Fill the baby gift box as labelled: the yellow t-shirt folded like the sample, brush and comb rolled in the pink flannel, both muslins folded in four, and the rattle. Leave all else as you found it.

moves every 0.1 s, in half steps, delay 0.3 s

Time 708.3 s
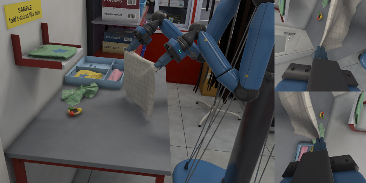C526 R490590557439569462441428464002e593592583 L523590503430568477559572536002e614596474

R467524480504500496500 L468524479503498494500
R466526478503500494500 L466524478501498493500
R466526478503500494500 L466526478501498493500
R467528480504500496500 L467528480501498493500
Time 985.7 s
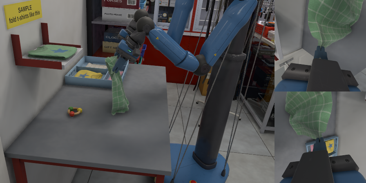C526 R475593556448584486415447495002e552593606 L477593502446584499584554503002e574586516

R487464502496506510500 L474462493501506511500
R489468501496504510500 L478468494501504511500
R492474500496504510500 L483474495499504510500
R493480502498504509500 L487478496499502507500
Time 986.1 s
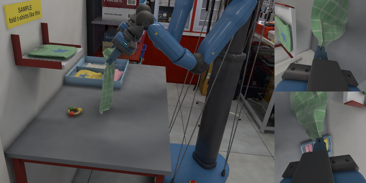C526 R472584556438578486422438500002e550593604 L470584500438578501578562498002e570584514

R496488502 L493488499
hold
hold
hold
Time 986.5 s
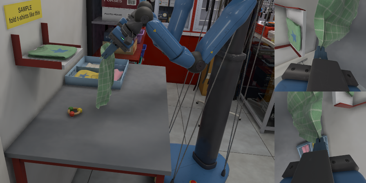C526 R470579556433573486426433504002e550592603 L467579499433574503574567497002e569583513

hold
hold
hold
hold
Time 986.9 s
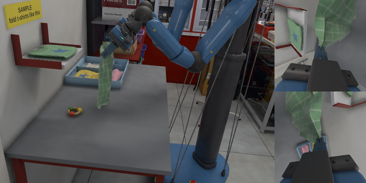C526 R469579556433573486426433504002e550592603 L467578499433574503574567497002e568582513

hold
hold
hold
hold
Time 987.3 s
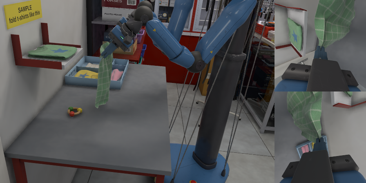C526 R469579556433573486426433504002e550592603 L467578499433574503574567497002e568582513

hold
hold
hold
hold
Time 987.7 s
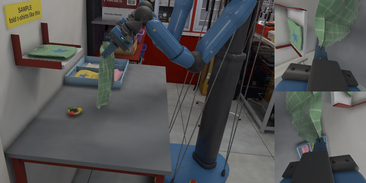C526 R469579556433573486426433504002e550592603 L467578499433574503574567497002e568582513

hold
hold
R500510503501502499500 L497510497501502499500
R499520507501504496500 L493522493501504496500
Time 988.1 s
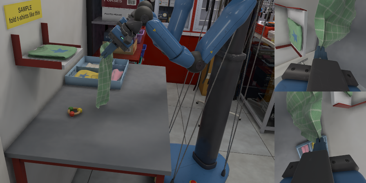C526 R469579556433573486426433504002e550592603 L467578499433574503574567497002e568582513

R498528509501504496500 L488528492500504494500
R498534509503504494500 L488532492498502496500
R499536507501506493500 L493534493500502494500
R502534507501506493500 L497536494500504492500
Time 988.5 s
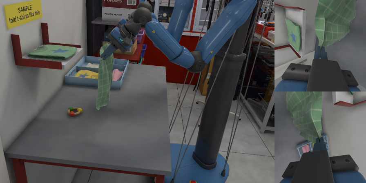C526 R469582557434575488425434505002e551593604 L466582498435576504576565495002e568582512

R510532504502504491500 L506532497500502492500
R518532501502502489500 L518532498500500492500
R530532497502502489500 L531534499498500490500
R541532497501502487500 L541532497498500487500
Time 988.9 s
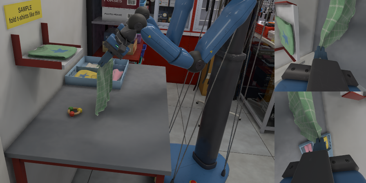C526 R469589559438578491422438507002e552593606 L464589497439579505578562494002e567582512

R545532498501502487500 L545532498499500486500
R544532497501500487500 L545532498499500486500
R542536495501500487500 L542536498498500487500
R541538497501502487500 L538538497498500487500
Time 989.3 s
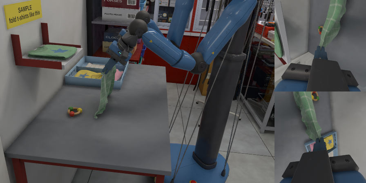C526 R475596558445583493417445507002e555594607 L470596497445583504583555493002e571584512

R541540497502502486500 L541540497499500486500
R544542497502500486500 L544542497499500486500
R545542498501500487500 L545544498499500486500
R545542498499500486500 L545542498498500487500
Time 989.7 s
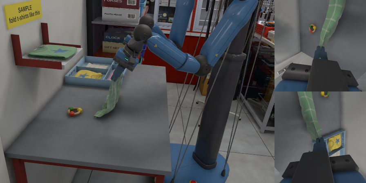C526 R485604557453588494412453508002e559595610 L479604496453588504588547493002e576587513

R544542497501500484500 L545542495498500487500
R544542497502502486500 L544542497501500487500
R541540497501502487500 L541540497501500487500
R538538497499500489500 L538538497499500489500
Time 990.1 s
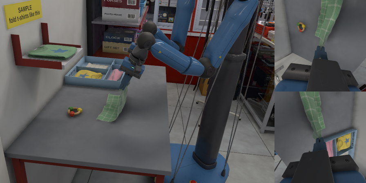C526 R495614557462592495408462507002e563596614 L489614495463593503592537492002e582589514

R535534497501500490500 L534534498498500490500
R531528499500500492500 L531530499498500490500
R524522500500500492500 L525522499500500492500
R520518499501500493500 L520516499500500494500
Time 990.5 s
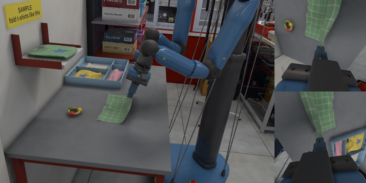C526 R505624556472596496404472508002e566596618 L499624494472596503596528492002e589592516

R511510499 L511510499
hold
hold
hold
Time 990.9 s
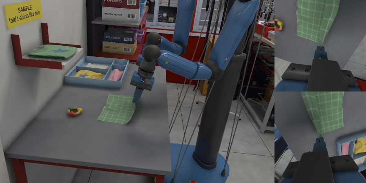C526 R510629555477597497403478508002e567596619 L505629494477597502597523492002e591593516

hold
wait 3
R490502499500500497500 L489502498500500497500
R477504498 L477504498
R469506499501500496500 L469506499500500494500
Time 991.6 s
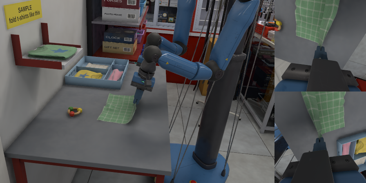C526 R510629556477597497403478508002e567596619 L505629494477597502597523492002e591593516

R464508497501500493500 L463508499498500493500
R463508499501500493500 L462508500498500493500
R463508502501500493500 L463508502500500494500
R465508503501500493500 L466506502500500494500
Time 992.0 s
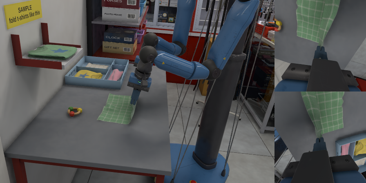C526 R506630555479598497402480508002e565596617 L500630494480598502598520492002e586591515

R465510503501502493500 L468508503500500492500
R466512502501502493500 L465510503500500492500
R465512503501500493500 L463512502500500494500
R465512503501500493500 L465512503500500494500
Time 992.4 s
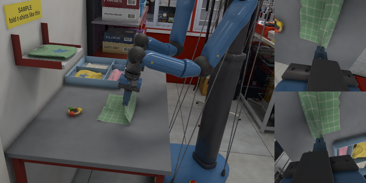C526 R497632555485599498401486508002e559595612 L492632494485599501599515492002e577587514

R468512503501500493500 L468512503498500493500
R468512503500500494500 L468512503500500494500
R468514503501500496500 L468514503500500494500
R470516503501500496500 L470514503498500496500
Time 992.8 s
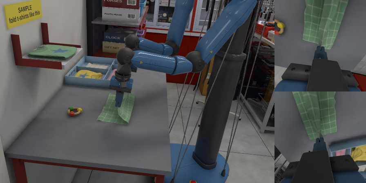C526 R489635556491600499401492509002e553594608 L484635494491600501599509492002e567582512

R472514501501500496500 L472514501498500496500
R476512503501500496500 L475512501500500497500
R482510502 L480508501500500497500
R492506500 L490504502
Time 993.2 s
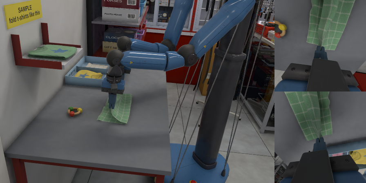C526 R481639557496600500400496508002e546592604 L476638495496600500600504492002e555573511

R497500500500500500500
hold
hold
hold
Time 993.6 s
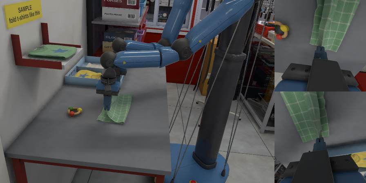C526 R478640557498600500400498508002e544591603 L473640495498600500600502492002e551569511

hold
R500504500 L500504500
R500516500e499518499 L500518500e500518500
R503532500e499536499 L500532500e500538500
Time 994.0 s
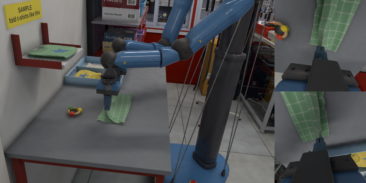C526 R478640557498600500400498508002e544591603 L473640495498600500600502492002e551569511

R501538499e500542500 L501538501e503544500
R500532500e499534499 L500532500e500536500
R500518500e499520499 L500518500e500520500
hold
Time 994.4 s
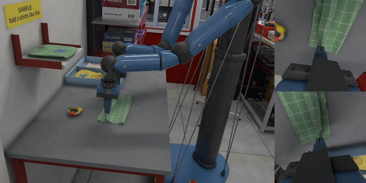C526 R478647557498600500400498508002e544597603 L473646495498600500600502492002e551575511

hold
hold
hold
L500502500
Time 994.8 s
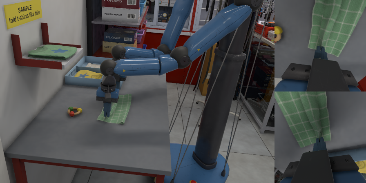C526 R478649557498600500400498508002e544600603 L473649495498600500600502492002e551578511

R503504500 L503506500
R506510500500500497500 L506510500
R508512500 L508512500500500497500
R508512500500500497500 L511514499
